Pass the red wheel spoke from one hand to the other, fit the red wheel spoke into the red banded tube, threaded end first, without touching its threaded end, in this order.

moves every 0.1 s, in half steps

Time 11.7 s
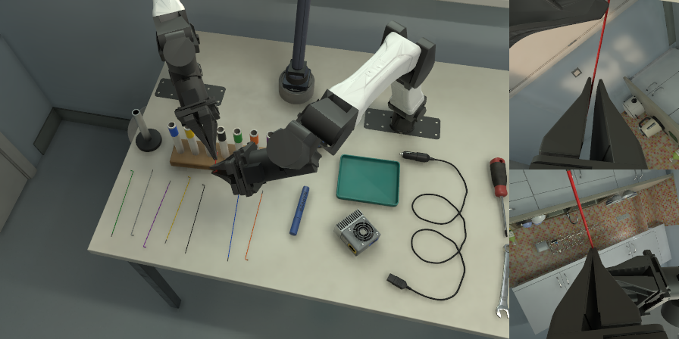C561 R475695365534529411594489532000 L474686353404529501520568430002

hold
L500498497
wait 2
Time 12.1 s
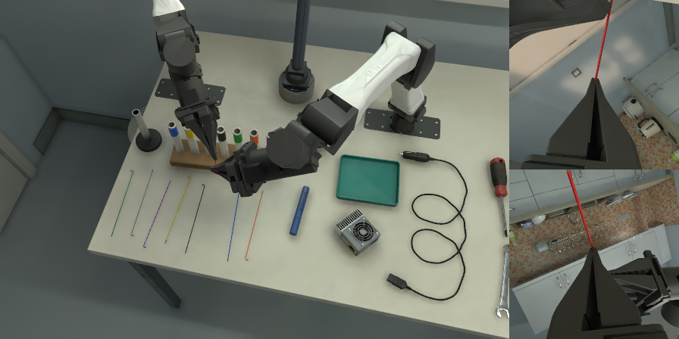C561 R475695365534529411594489532000 L474686353404529501520569430001

R503496500497498500530
hold
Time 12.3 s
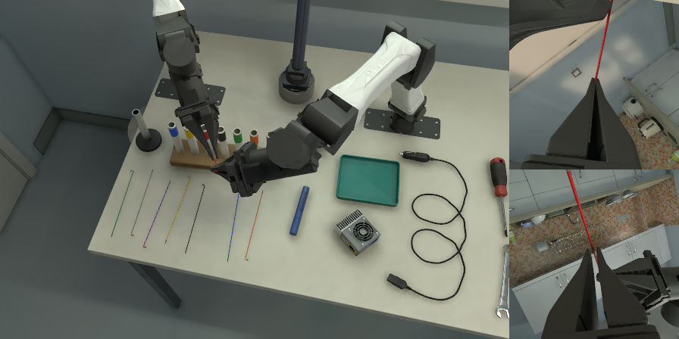C561 R475695365534529411594489532018 L474686353404529501520569430001

hold
hold
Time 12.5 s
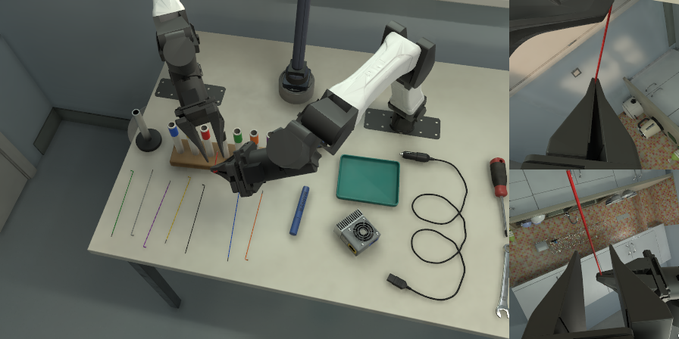C561 R475695365534529411594489532031 L474686353404529501520569430001

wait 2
R499496506498498501540
R494494518500498503540 L498498501496500501500
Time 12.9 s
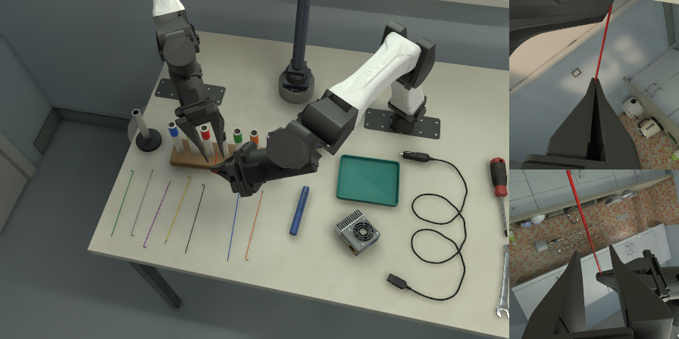C561 R475694366534529411594489532039 L474686353404529501520569430001

R486498548505498503536 L489492512492500499500
R477506582514498507500 L477484529483500498500
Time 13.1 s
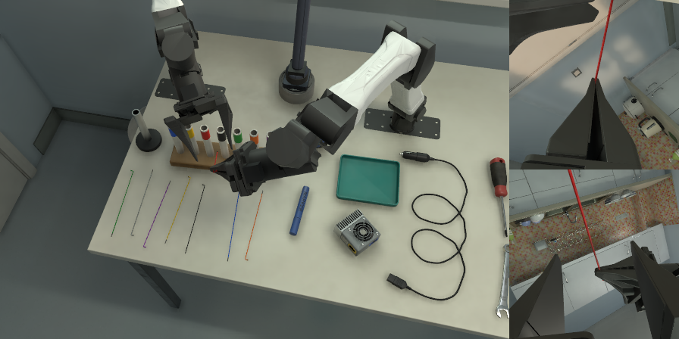C561 R474693369534530411594490532075 L473686353404529501520568429001

R472520607520498512500 L462472555472498495500
R466534619525496518500 L453462575461498494500
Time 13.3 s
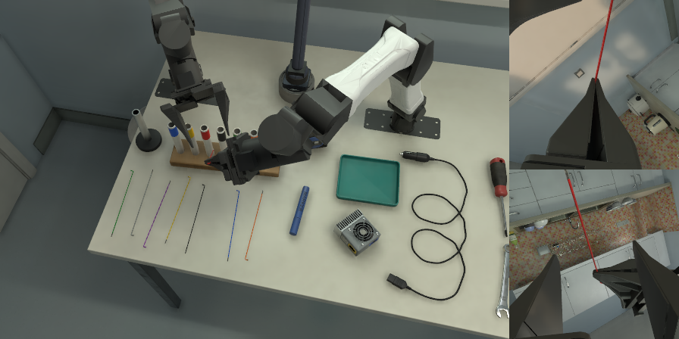C561 R472694378534535413594491532075 L470684358405530499521562424001

R463540624528496518500 L452460586455498493500
R459542625528496518500 L457464593454498494500
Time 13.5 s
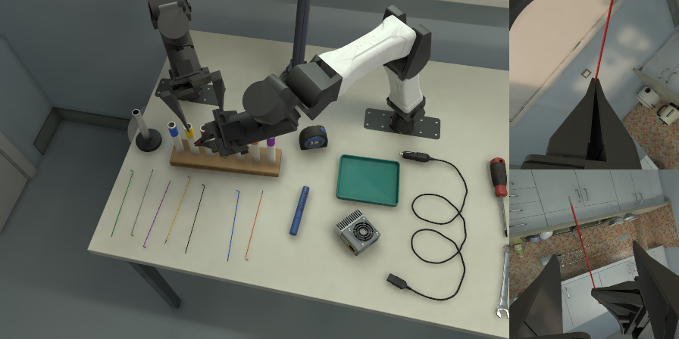C561 R468698389532545417594493533075 L465680366405532494522550416001

R455542621527496519500 L467470598456498495500
R453542619527496519500 L477474600455498496500
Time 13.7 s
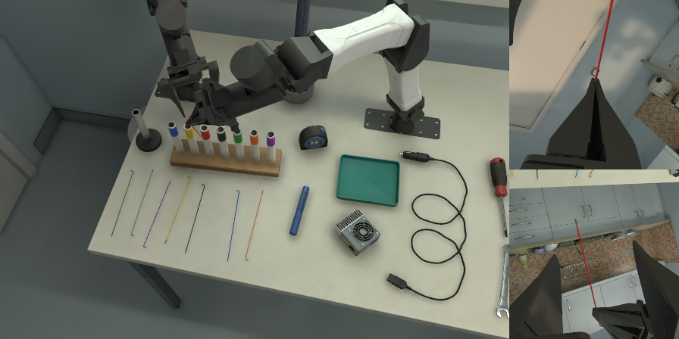C561 R465701401531553421594495533075 L462677375406532489523538410001

R456540612524496519500 L487484600455498496500
R458534603520496517500 L492490597455498496500
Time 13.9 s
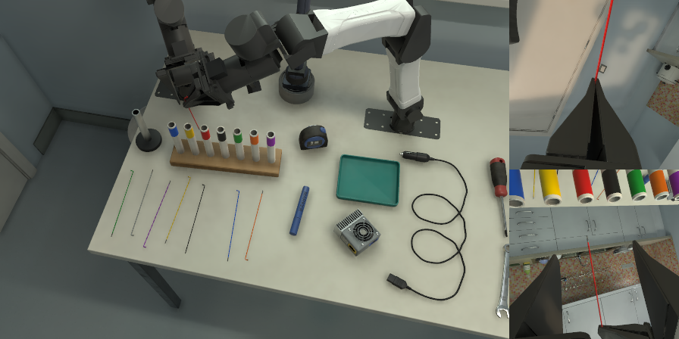C561 R460705411528561426594498533075 L460676384406531484524524406001

R469524572513494513500 L502494587459496498500
R482514544508496506500 L507496575464496501500
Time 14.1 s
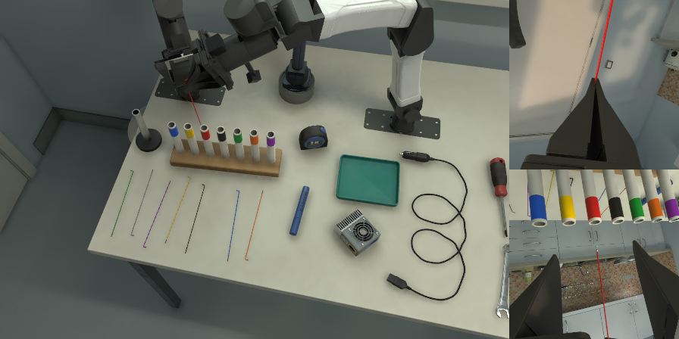C561 R457708419525566429594500534075 L460676393407531479525511404001

R494506521503496503500 L508498550476498502500
L503498526486498502500
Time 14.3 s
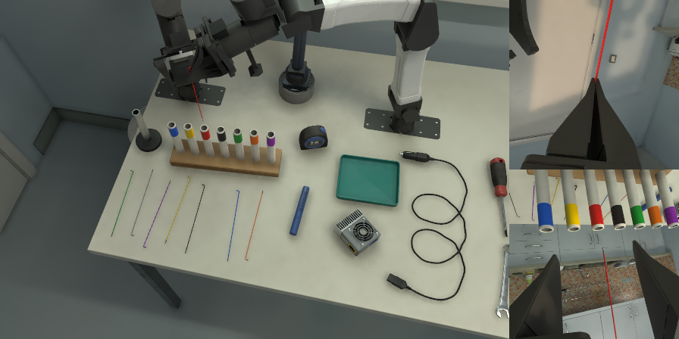C561 R456708421525567430594500534075 L461676399407528476526503404001

hold
hold
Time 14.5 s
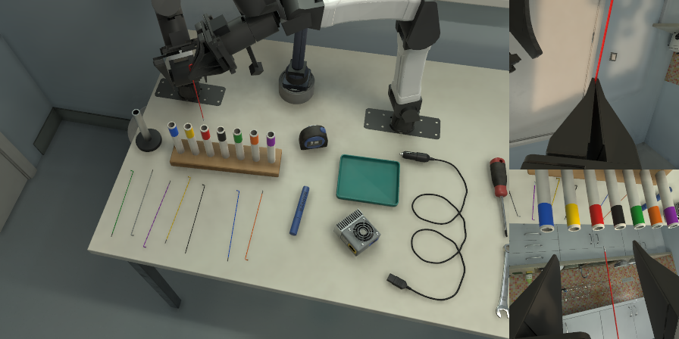C561 R457708421526567430594500535075 L461676400407528475527501404001

hold
R498502501501498502500 L499502498500500503500
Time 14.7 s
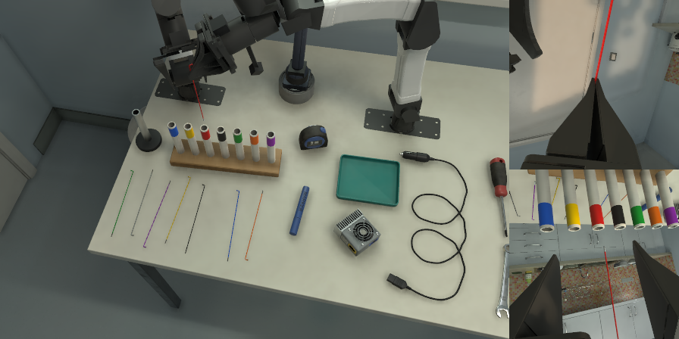C561 R456708421526567430594500535075 L461676400407528475527501404001

L497512497
L495522497503500503500
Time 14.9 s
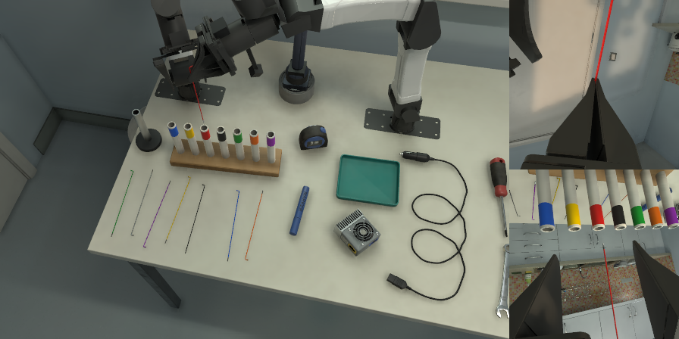C561 R456708421526567430594501535075 L461678399407528475527501404001

L493526495505502503500
L496520498
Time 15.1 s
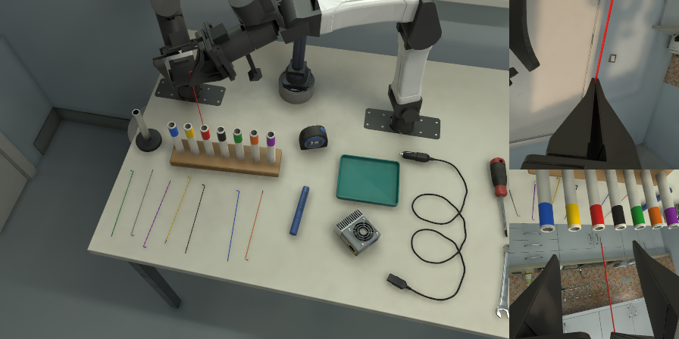C561 R456708421526567430594501535075 L460681399407528476526503404001

L499508498
hold
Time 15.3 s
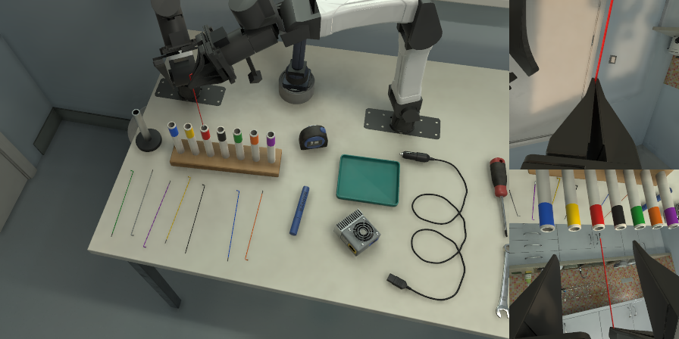C561 R456708421526567430594501535075 L460682399407528476526503403001

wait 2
L501498502
L501502502
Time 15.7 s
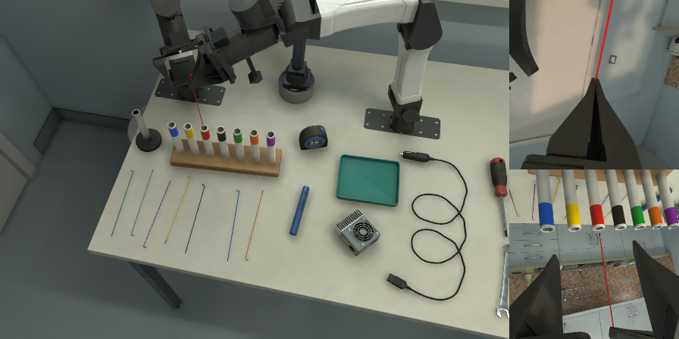C561 R456708421526567430594501535075 L460682399407528476526503403001

L501520502
L500538503
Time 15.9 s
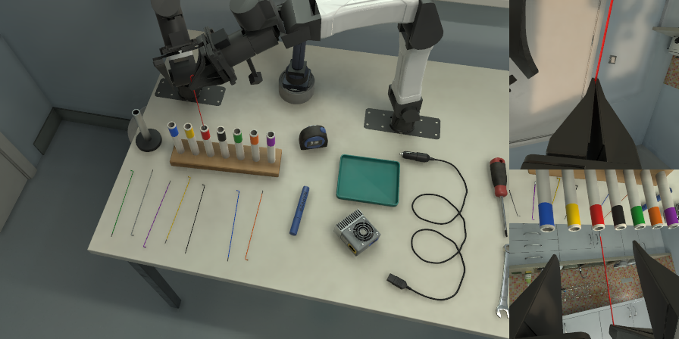C561 R456708421526567430594501535075 L460684399407528476526503403001

L500560503
L500572503
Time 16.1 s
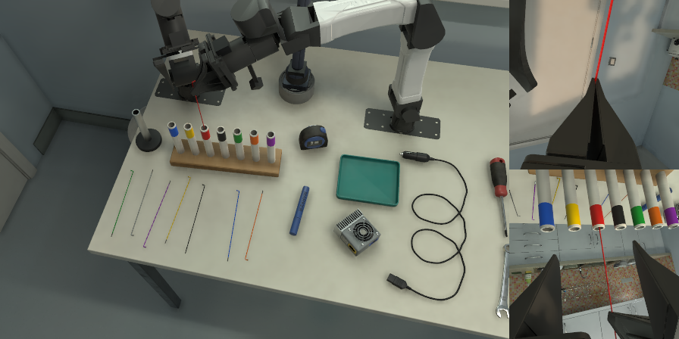C561 R456708421526567430594501535075 L460689399407528476526503403001

L500582500
L500586500
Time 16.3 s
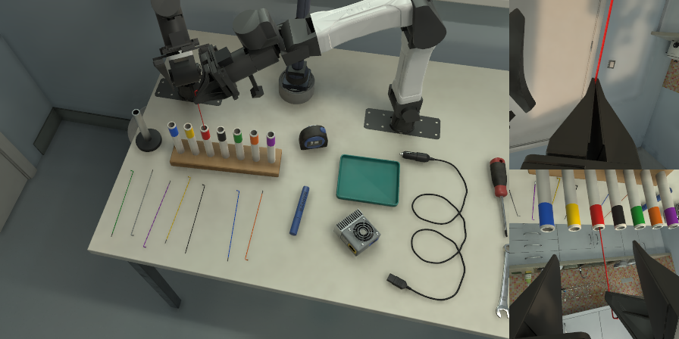C561 R456708421526567430594501535075 L460697399407528476526503403001

L500582500
L498576501
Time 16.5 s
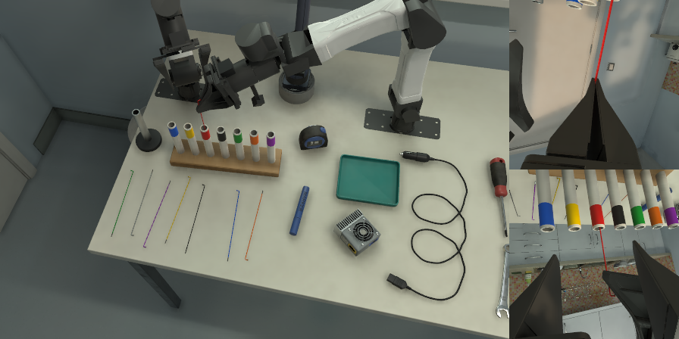C561 R456708421526567430594501535075 L460705399407527476526503403001

L498562501
L498544501
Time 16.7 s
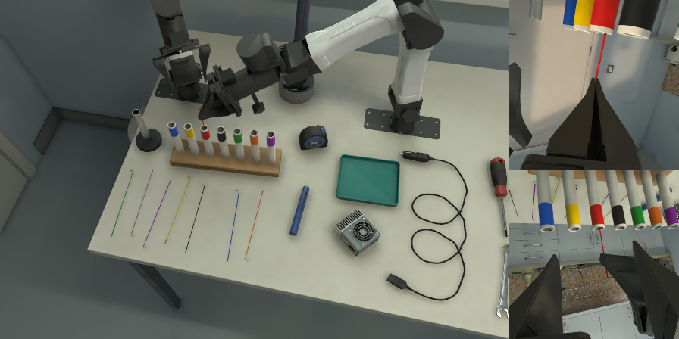C561 R456708421526567430594501535075 L460711399407527476526503404001

L498524501
L498514501
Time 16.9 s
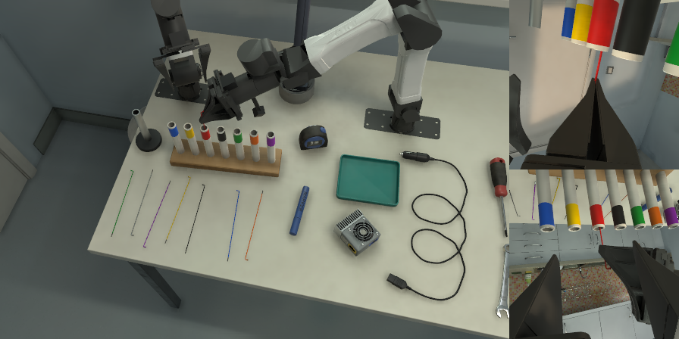C561 R456708421526567430594501535075 L460714399407527476526503404001

hold
L498506501
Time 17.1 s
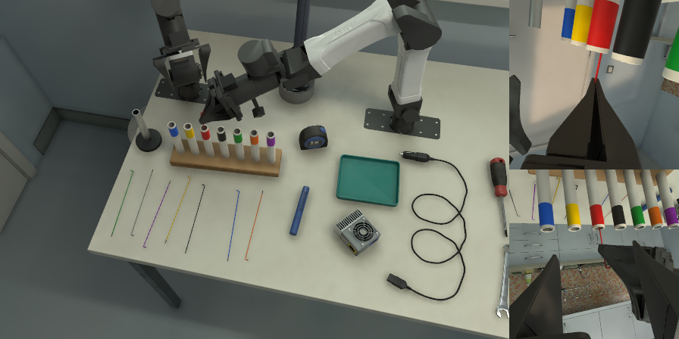C561 R456708421526567430594501535075 L460714399407527476526503403001

L498506501502500499500
hold
L500504500502500499540
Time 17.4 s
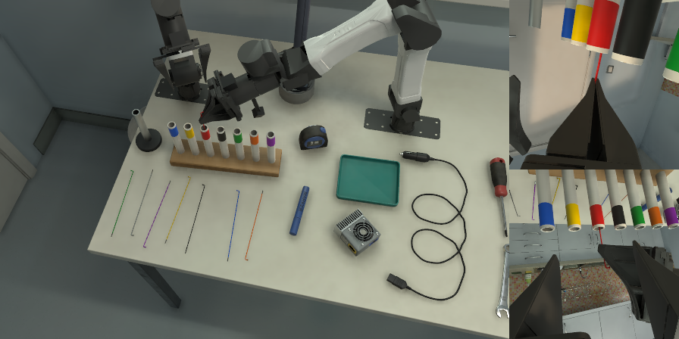C561 R456708421526567430594501535075 L460714399407527476526503403001

L500504500502500499540
L498506501502500499540
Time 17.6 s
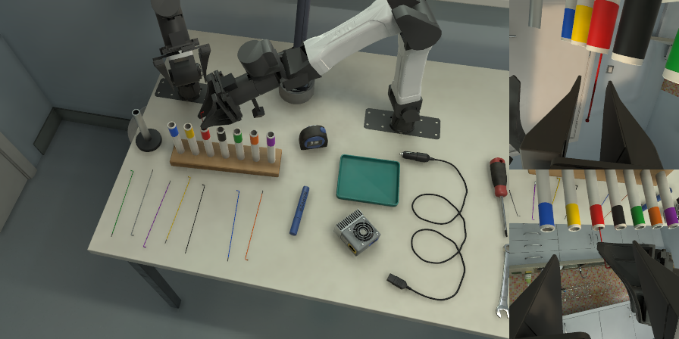C561 R456708421526567430594501535075 L460714399407527476526503403038

hold
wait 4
L507496502
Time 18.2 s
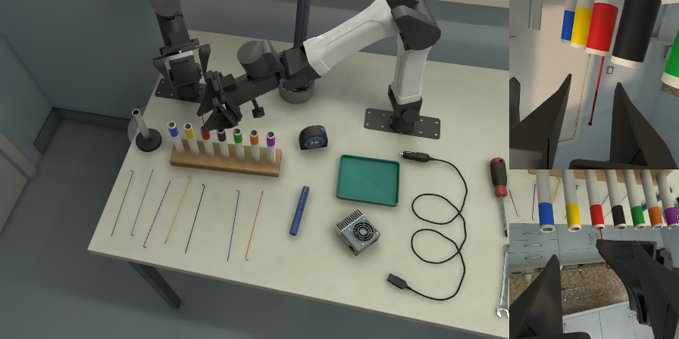C561 R456708421526567430594501535075 L460715399407527476526503403045

L516490507
L543472514
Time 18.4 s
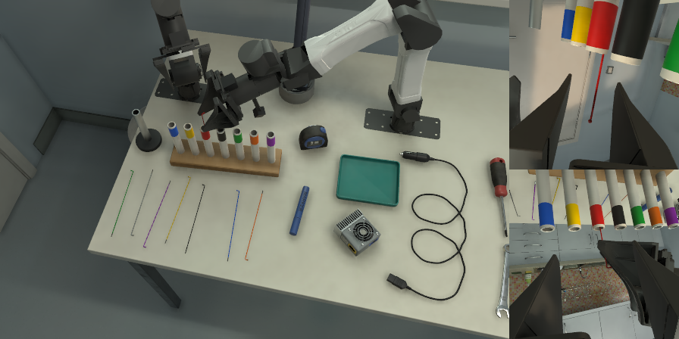C561 R456708421526567430594501535075 L461714400407527476526503403045

L565454519
L580446522
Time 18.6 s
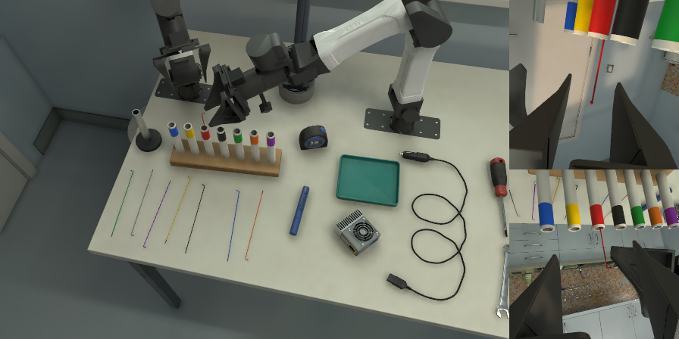C561 R456708421526567430594501535075 L466710402407527476526503403045

L582450520
L561466514
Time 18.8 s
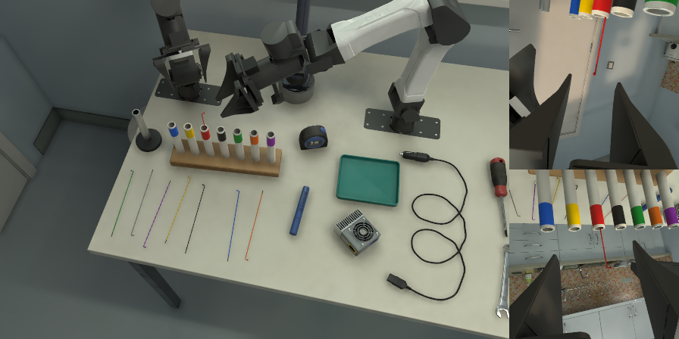C561 R456708421526567430594501535075 L474704403407527476526504403045

L536482509
hold
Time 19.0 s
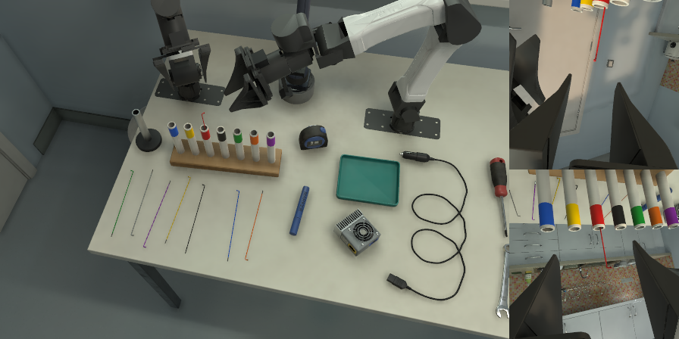C561 R456708421526567430594501535075 L478702404407527476526503403045

hold
hold
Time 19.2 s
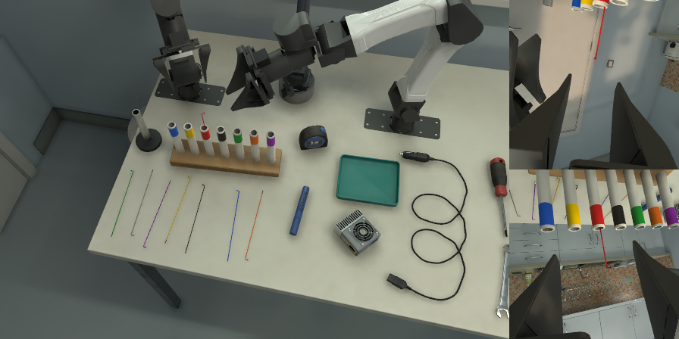C561 R456708421526567430594501535075 L478702405407527476525503403045

hold
hold
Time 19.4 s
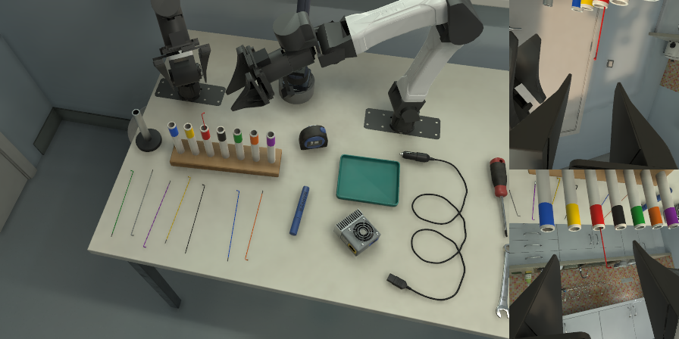C561 R456708421526567430594501535075 L478702405407527476525503403045

hold
hold
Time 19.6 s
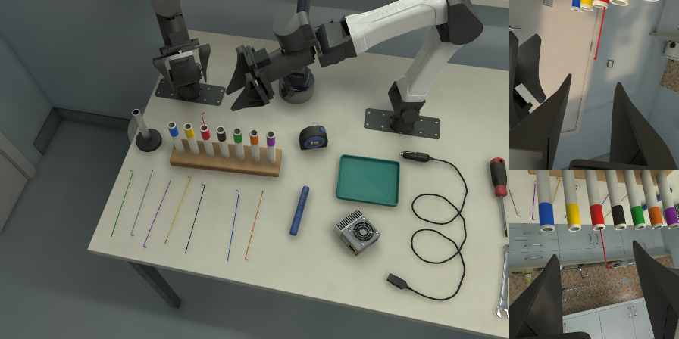C561 R456708421526567430594501535075 L478702405407527476525503403045

hold
hold
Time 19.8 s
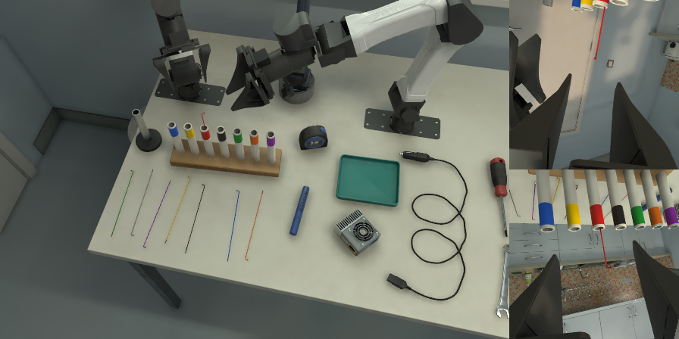C561 R456708421526567430594501535075 L478702405407527476525503403045

done
